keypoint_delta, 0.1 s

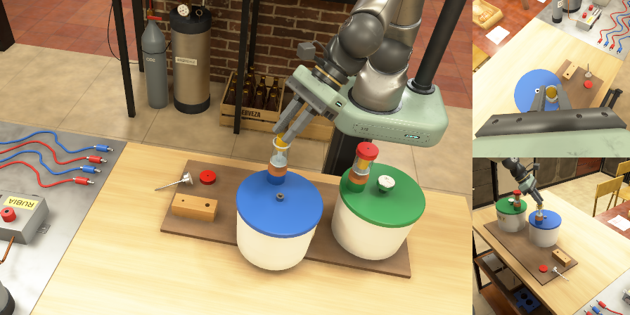R 122 524 644, -55 77 -32, -50 0 86, 22. Base. Camera 803, 4 68 73, 100 -6 0

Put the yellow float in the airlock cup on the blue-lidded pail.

R500506500498500504502500496 B500500500
